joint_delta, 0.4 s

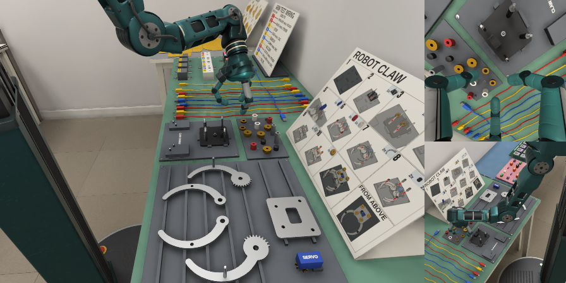R joints -6 16 80 -40 -104 -83, 454 -29 81, -2 1 -100, 15 99 0, 53, tips 0 -41 148, 28 16 139, -26 15 137. Torso joints 811. Base. Camera 17 -581 446, 43 69 -58, 84 -54 -2

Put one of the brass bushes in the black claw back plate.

R495582372509511575478t500514489i491495498m507496499 B500500500
